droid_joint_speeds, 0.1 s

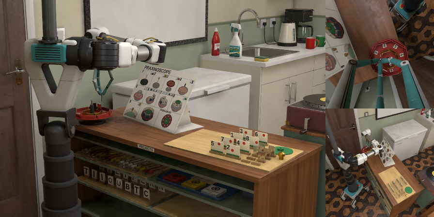R joints 85 19 -80 98 85 -99 -21, 574 22 974, -1 0 -100, -16 99 0, 0, tips 0 -8 199, 5 4 198, -4 4 199. Torso joints 364. Base. Camera -1827 -903 1543, 94 24 -25, 24 -97 0

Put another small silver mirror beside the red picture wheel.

[-0.15, 0.02, -0.07, 0.01, -0.15, 0.11, -0.02, 0.98, 0.000, 0.000, 0.000, 0.000, 0.000, 0.000, 0.000, 0.000, 0.000, 0.000, 0.000, 0.000, 0.00]
